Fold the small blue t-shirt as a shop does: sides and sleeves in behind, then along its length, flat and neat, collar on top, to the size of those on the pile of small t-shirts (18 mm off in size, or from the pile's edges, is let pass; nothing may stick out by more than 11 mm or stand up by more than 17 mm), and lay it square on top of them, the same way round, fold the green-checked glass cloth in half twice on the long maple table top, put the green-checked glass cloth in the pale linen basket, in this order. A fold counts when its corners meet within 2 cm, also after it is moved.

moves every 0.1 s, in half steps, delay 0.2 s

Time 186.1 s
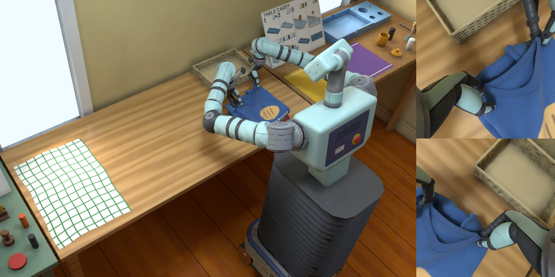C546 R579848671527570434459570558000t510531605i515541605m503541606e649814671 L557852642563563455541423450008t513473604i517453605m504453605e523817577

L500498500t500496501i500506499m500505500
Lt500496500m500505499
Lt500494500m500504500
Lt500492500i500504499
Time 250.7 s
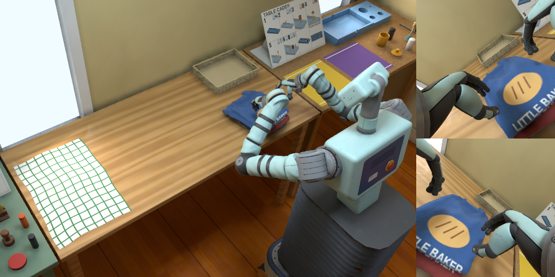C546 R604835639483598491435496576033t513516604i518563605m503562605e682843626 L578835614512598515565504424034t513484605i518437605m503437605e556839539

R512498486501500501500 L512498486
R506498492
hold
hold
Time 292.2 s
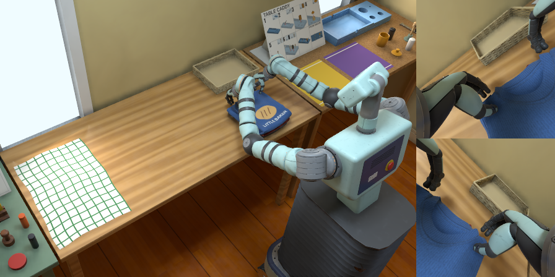C546 R580852670500598481436514576027t513519604i518559605m503559605e659824627 L552853645520598500569486429027t513480604i518441605m503441605e564827556

R500482500507500505500 L499482499504500504500
R500480500 L500480500503500503500
R500482500501500501500 L500480500
R500482500 L500482500
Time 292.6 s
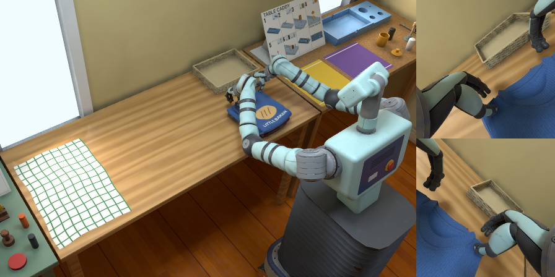C546 R579850670496599487436507576026t513520604i518559605m503558605e661826628 L551850645515599504569492428026t513480604i518441605m504441605e563828555

R500476500 L500478500
R501470499 L501472499
R501468499 L501468499
R503468497 L501468499
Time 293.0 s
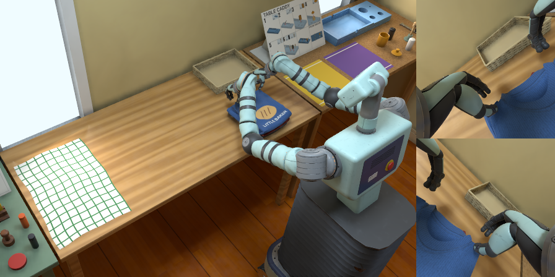C546 R579845671495599487436507576026t513520604i518559605m503558605e660824628 L551846646515599504569492428026t513480604i518442605m504441605e563826556

R504468496 L504468496501502499500
R507470493497500500500 L505470493
R509472489 L506472489499502499500
R512472486497500500500 L509472486499504499500
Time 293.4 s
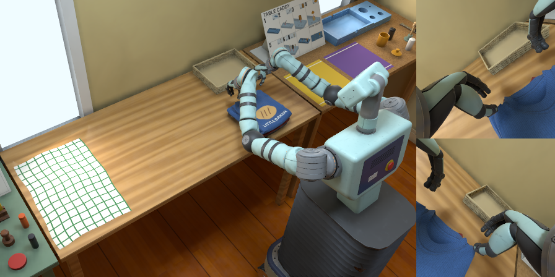C546 R579839670495599487436507576026t513520604i518559605m503558605e659821629 L551840646516599505569493428026t513480604i518442605m504441605e563824558

R516472482 L513472482
R519474477497500500500 L515474478499502499500
R522476474 L518476475500504497500
R522478471497500500500e511508503 L518478472500504497500e493504493
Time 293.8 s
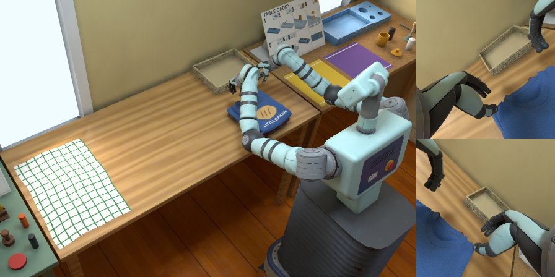C546 R582834667495599485436509576026t513520604i518559605m503558605e660821629 L553834643516599504567492426026t513480604i518442605m504441605e562824557

R522482471 L518480472
R522484474497498500500 L518482475499502499500
R516488479 L515486478
R512492486 L511490485
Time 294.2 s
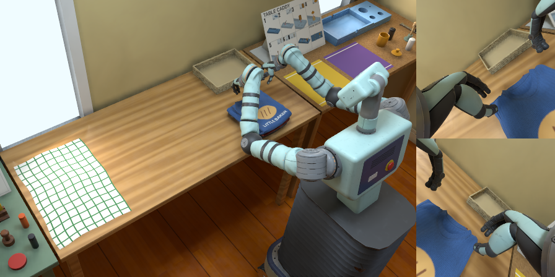C546 R586830662495598483436509576026t513520604i518559605m503558605e662824629 L557830637518598503565491425026t513480604i518442605m504441605e562825556

R507494490 L506494492
hold
hold
R501496499
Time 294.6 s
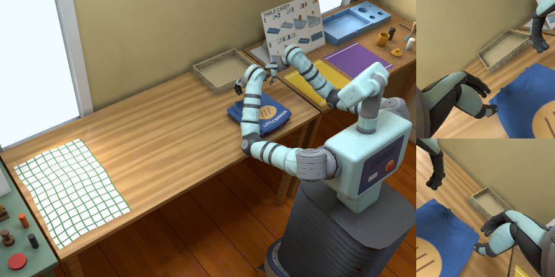C546 R588829659495598482435510576026t513520604i518559605m503558605e663826629 L558829635518598503565490424026t513480604i518442605m504441605e562827555

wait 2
L499498496499502501500
L493502493
L486506491498500504500
L482508489500500506500
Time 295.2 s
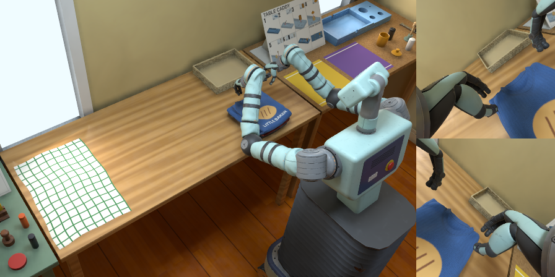C546 R588829659495598482435510576026t513520604i518559605m503558605e663826629 L558829635518598502564490424026t513480604i518442605m504441605e562827555

L479512486501502507500
L478514485501502510500
L478516485500502511500
L479520486498502510500
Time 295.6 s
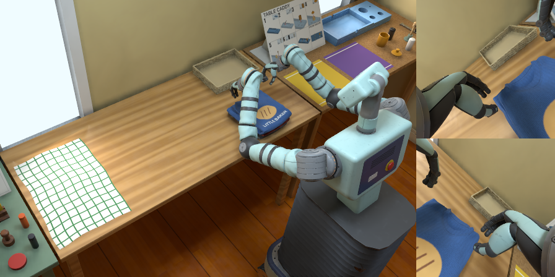C546 R588829659495598482435510576026t513520604i518559605m503558605e663826629 L553832633513599502564493424026t513480604i518442605m504441605e560828552

L482522489498502510500
L486522491500502508500
L490522493500502508500
L493524495500500508500
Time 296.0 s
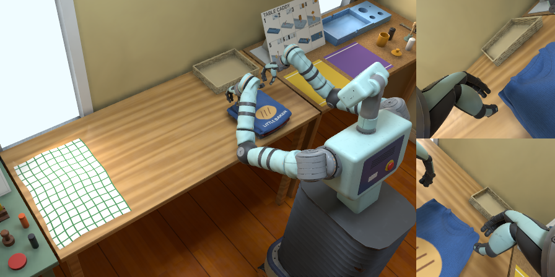C546 R588829659495598482435510576026t513520604i518559605m503558605e663826629 L548837630506600501563497423026t513480604i518442605m504441605e558831548

L496528496
L496534496
L496538496
L497536497
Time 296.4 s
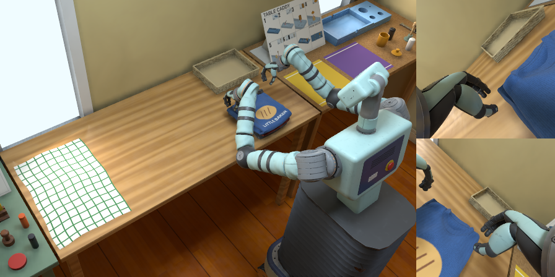C546 R588829659495598482435510576026t513520604i518559605m503558605e663826629 L546844630501600501563500423026t513480604i518442605m504441605e557834545

L500532497
L500526497
L500516500
L503506503
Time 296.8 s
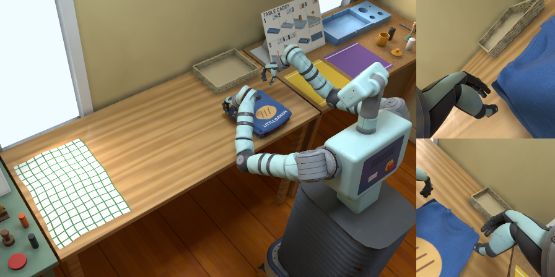C546 R588829659495598482435510576026t513520604i518559605m503558605e663826629 L546853629501600501563500422026t513480604i518442605m504441605e557837542

L507500505
L510498505
hold
L503496500
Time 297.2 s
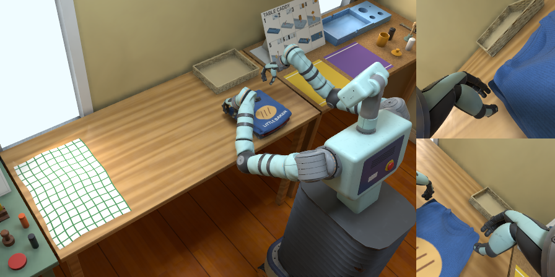C546 R588829659495598482435510576026t513520604i518559605m503558605e663826629 L546855630502600501563500422026t513480604i518442605m504441605e558838542

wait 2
L504496499
L507496502
L507496505
L507498505
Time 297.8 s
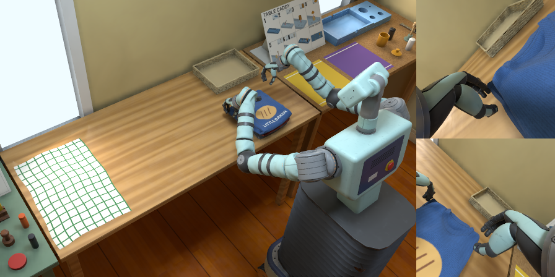C546 R588829659495598482435510576026t513520604i518559605m503558605e663826629 L547855631501600501563500422026t513480604i518442605m504441605e558838542

L508498503
L508496503
L508496503
L508496503
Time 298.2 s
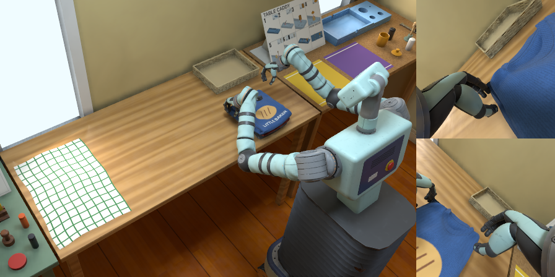C546 R588829659495598482435510576026t513520604i518559605m503558605e663826629 L548855632501600501563500423026t513480604i518442605m504441605e559837543

L508496503
L507496505
L507496505
L507496502
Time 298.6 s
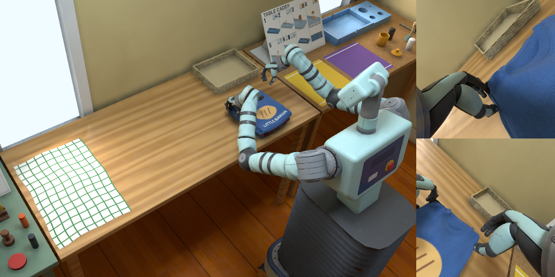C546 R588829659495598482435510576026t513520604i518559605m503558605e663826629 L549855633501600501563500423026t513480604i518442605m504441605e560837544

hold
hold
hold
L499496496
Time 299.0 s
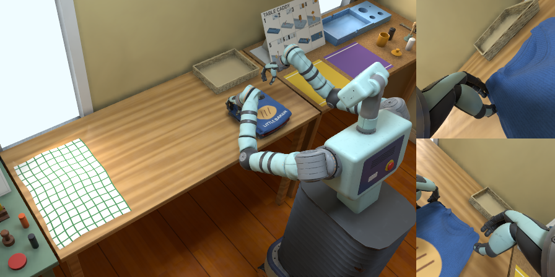C546 R588829659495598482435510576026t513520604i518559605m503558605e663826629 L550855634501600501563500423026t513480604i518442605m504441605e560837545

L493496490501502499500
L489492488
L488488487503500497500
L492482488502498493500
L496476493500496489500
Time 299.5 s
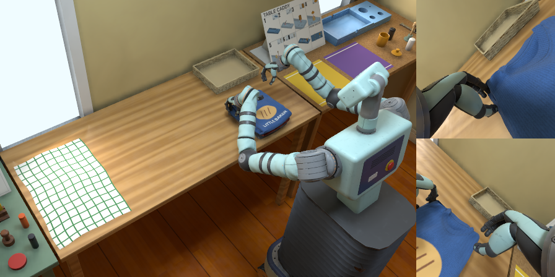C546 R588829659495598482435510576026t513520604i518559605m503558605e663826629 L549854633502600501562500422026t513480604i518442605m504441605e559837544

L500470497502496487500
L502466496503498489500
L502466496502498490500
L501466499500498492500
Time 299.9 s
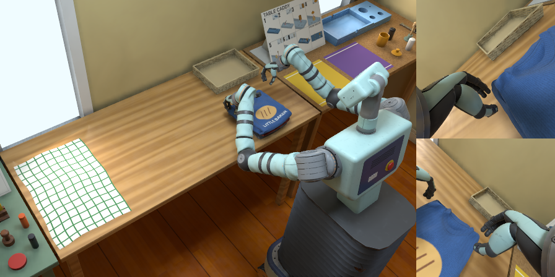C546 R588829659495598482435510576026t513520604i518559605m503558605e663826629 L548850631510599503564496423026t513480604i518442605m504441605e558836544

L507470502
L511472503
L517474506
L519474509
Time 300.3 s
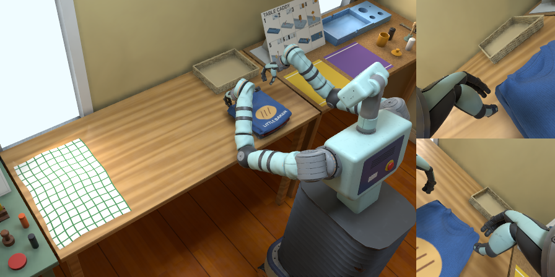C546 R588829659495598482435510576026t513520604i518559605m503558605e663826629 L548843631515599504565493424026t513480604i518442605m504441605e558834546

L522476512
L522480512
L517484509
L511488503
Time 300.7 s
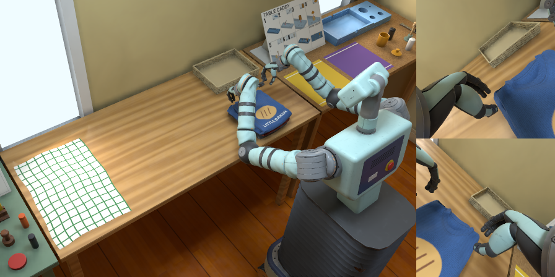C546 R588829659495598482435510576026t513520604i518559605m503558605e663826629 L552839634515599504565493424026t513480604i518442605m504441605e560831550

L507492502
hold
hold
hold
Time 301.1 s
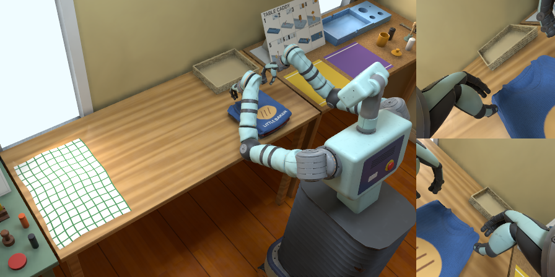C546 R588829659495598482435510576026t513520604i518559605m503558605e663826629 L554837635515599504565493424026t513480604i518442605m504441605e561830552

R500498497 L503498497
R497502497499500501500 L504498499499500499500
R496508498497500500500 L506498500500500497500
R494512500 L507500502500500497500
R493514498497500500500 L510504502499500496500
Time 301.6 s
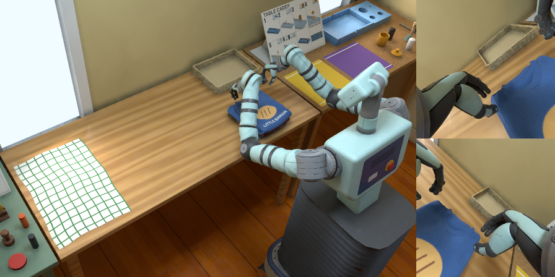C546 R588830659495598481435511575026t513520604i518559605m503558605e663826629 L555837636516599503564492424026t513480604i518442605m504441605e561830552

R493516498 L510504502499498496500
R493516498497502500500 L507506502499498496500
R493516498497502500500 L507506502499500496500
R494518500497500500500 L507508502499500496500
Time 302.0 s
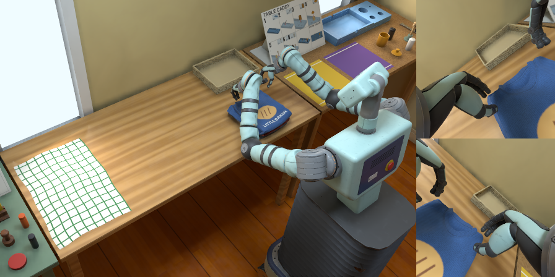C546 R586834659495598479435513575026t513520604i518559605m503558605e663827628 L556838637519598503565490425026t513480604i518442605m504441605e562830553

R494518500497500500500 L507508502499500496500
R496516501497500500500 L506510500499500496500
R497516500497500500500 L506510500499500496500
R497518500497500500500 L503510500499500496500
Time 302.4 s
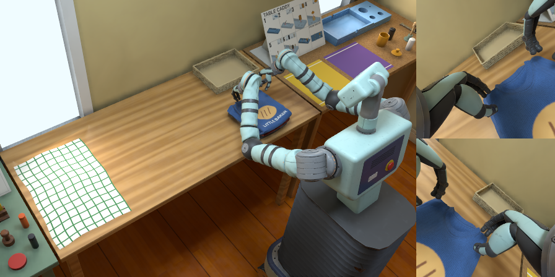C546 R584838660495597477436515575026t513520604i518559605m503558605e662827628 L558841637522597501564486425026t513480604i518442605m504441605e563830553

R497518500496500501500 L503512500499500496500
R499516501 L501512499499500496500
R499516501 L501512499500500497500
R499516501 L500516500
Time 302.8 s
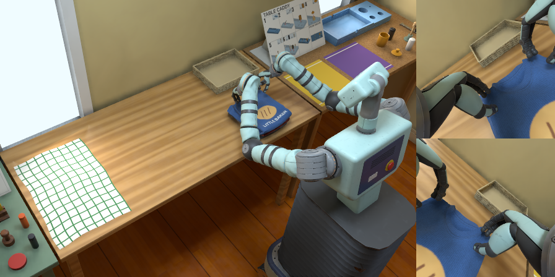C546 R583843660495596474436517575026t513520604i518559605m503558605e662828627 L558844638526597500564483425026t513480604i518442605m504441605e563831553

R499518501500500500500 L500518500
R499518501 L499516501
R499516501 L497514503
R497514503 L497512503
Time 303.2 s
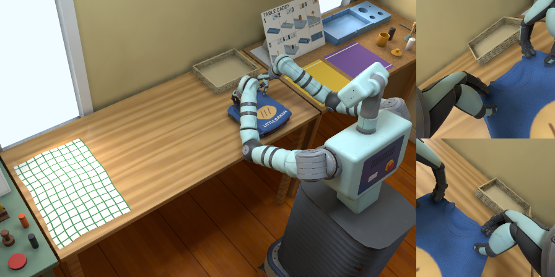C546 R582848661495596474436517575026t513520604i518559605m503558605e662829627 L558848638527596500564483425026t513480604i518442605m504441605e564833552

R497512503 L499510501
R499508501 L499506501
R499504501 L500502500
hold
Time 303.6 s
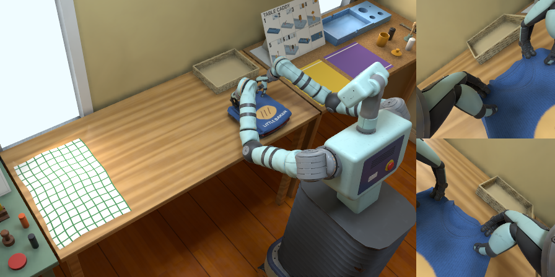C546 R581851662495596474436517575026t513520604i518559605m503558605e662830626 L557852639527596500564483425026t513480604i518442605m504442605e564833552

R501498499
Rm500501500
Lm499499500
hold
Lm499499501
Lm500499501
L500496500
R500498500 L499498501
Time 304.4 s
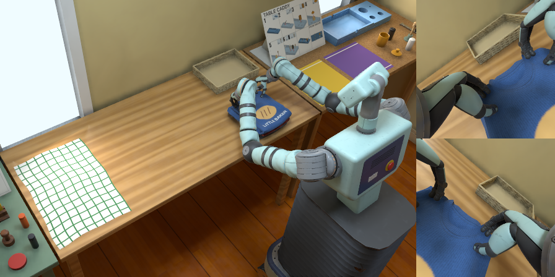C546 R581852663495596474436517575026t513520604i518559605m503559605e662830626 L557852639527596500564483425026t513480604i518442605m503441605e564833552

R498498504 L497498503
R495498507 L496496504
R494498508i500500501 L494496505
R490498509 L493496510
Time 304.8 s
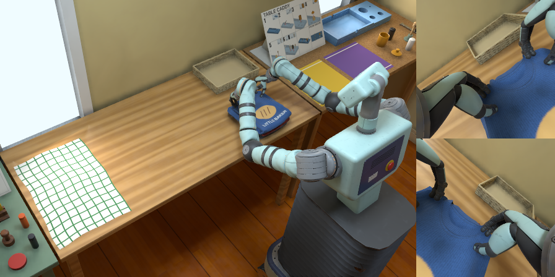C546 R581852663495596474436517575026t513520604i518559605m503559605e662829626 L556852640527596500564483425026t513480604i518442605m503441606e564833552

R490496512 L491496511
R491494511 L491492508
R494490508i500500499 L493488504
R497478506 L496480501m500500499
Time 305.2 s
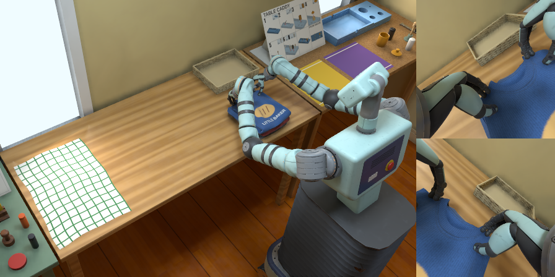C546 R578852666495596474436517575026t513520604i518559606m503559605e659826627 L554852643527596500564483425026t513480604i518442605m503441606e564830554

R501470501 L497472500
R501466499 L497470497
R503466497501500501500 L499472496501500501500
R507470496504500502500 L499472493503500503500
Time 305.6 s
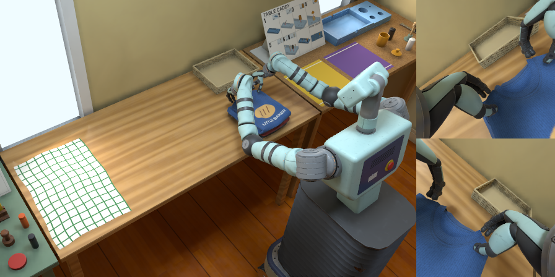C546 R577848668495596474436517575026t513520604i518558605m503559605e658822627 L553848644527596500564483425026t513480604i518442605m503441605e563828556

R510472493506500503500 L500472492504500504500
R512474492507500505500 L503474489505500506500
R515474489507500505500 L503474486505500506500e489500491
R516472488506500503500 L504474483504500507500
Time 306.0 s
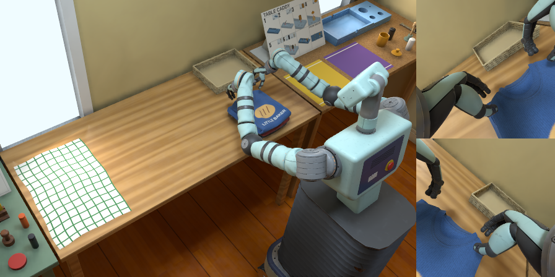C546 R578842667493597477436513575026t513520604i518559605m503559605e659822628 L552842643524597503564486425026t513480604i518442605m503441605e562827555

R518474487506500503500 L504474483504500507500
R519476485506500503500 L505474482504500504500
R520476484506500503500 L505474482504500504500
R520476484506500503500 L505476482505500506500
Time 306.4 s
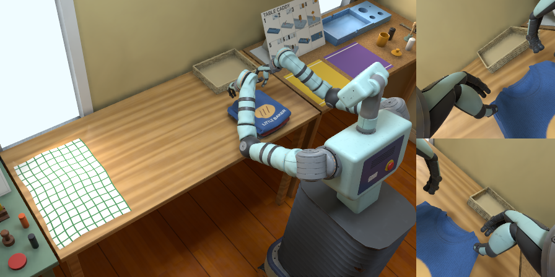C546 R581837665490598482435507576026t513520604i518559605m503559605e662825629 L553837640519598506565492424026t513480604i518442605m503441605e560828553

R520478484507500505500 L508478482505500506500
R519482485506500503500 L508480482503500506500
R520482487506500503500 L508480482503500506500
R520482487504500502500 L508482482
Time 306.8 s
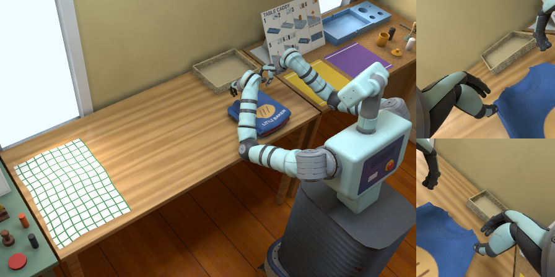C546 R585833662487598487435502576026t513520604i518559605m503559605e665829629 L554833636515598510565498424026t513480604i518442605m503441605e559829551

R519482485504500502500 L509484481503500503500
R519482485 L511484482
R519484485501498501500 L511482482501500501500
R519484485501500501500 L512482481503500503500
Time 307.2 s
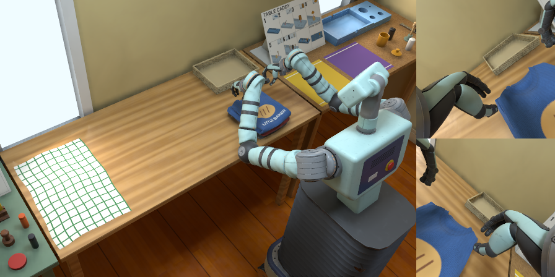C546 R589829659485598491436498576026t513520604i518559605m503559605e667831628 L555830632512598513565502424026t513480604i518442605m503441605e559831549

R520484487503500500500 L511484479
R522484485503500500500 L511486479500500503500
R522486483503500503500 L512486478500500503500
R522486483 L514486477503500503500
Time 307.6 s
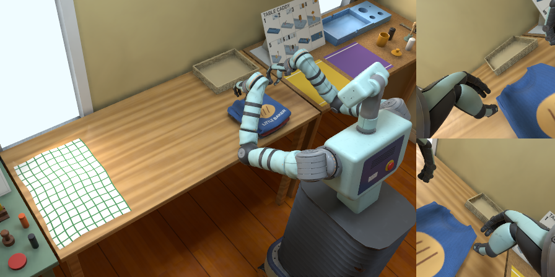C546 R594826657485599492435496576026t513520604i518559605m503559605e669833628 L557826628510598514565504424026t513480604i518442605m503441605e559832548

R522486483503500500500 L514486477
R522486483503500500500 L515486475501500501500
R523486484501500501500 L517488477501500501500
R523488484501500501500 L517488477500500503500
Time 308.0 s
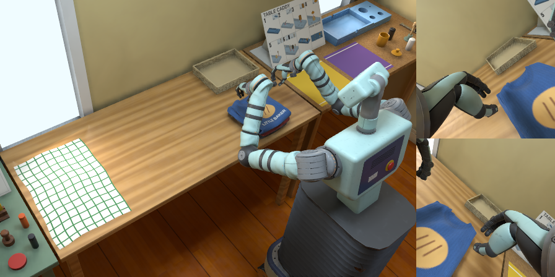C546 R598824653483598495435493576026t513520604i518559605m503559605e672835628 L559824624508598516565506424026t513480604i518442605m503441605e559834547

R522490483503500500500 L517488477501500504500
R520492484503500500500 L515490478
R518492487501500501500 L514492479501500501500
R516492488501500501500 L512494484
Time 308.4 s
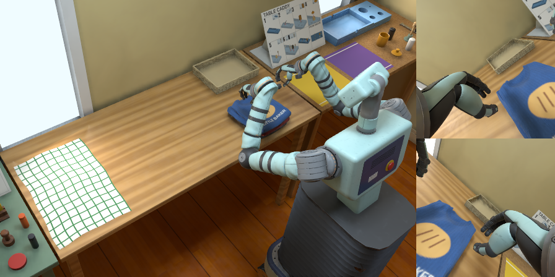C546 R603822650482598497436491576026t513520604i518559605m503559605e674836628 L563822619506598517565509424026t513480604i518442605m503441605e560836546

R513494488 L511494485
R510496491 L508494488e492498494
R507494493 L506494492e486492491
R504496496 L506496495501500501500e490494495
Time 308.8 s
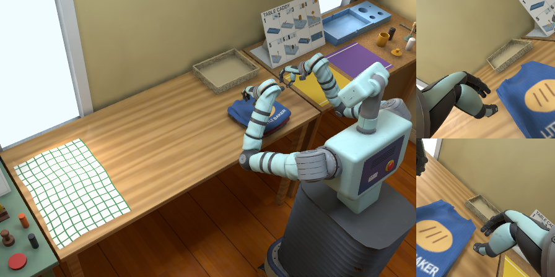C546 R606822648481598497436490576026t513520604i518559605m503559605e676838628 L565822616506598518565510424026t513480604i518442605m503441605e560837545

hold
R501496499501500501500
hold
L500496497
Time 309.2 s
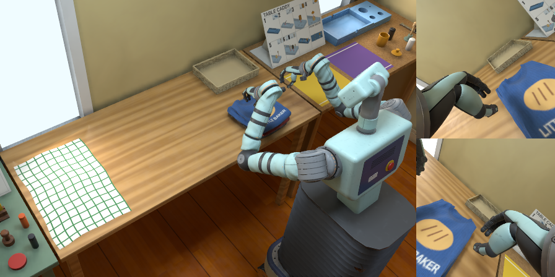C546 R606821647481598497436490576026t513520604i518559605m503559605e676838628 L565822615505598518565511425026t513480604i518442605m503441605e558836544

hold
R502498496 L503496497
R505500493 L507498496e496498498
R506502489 L513502493e490494493
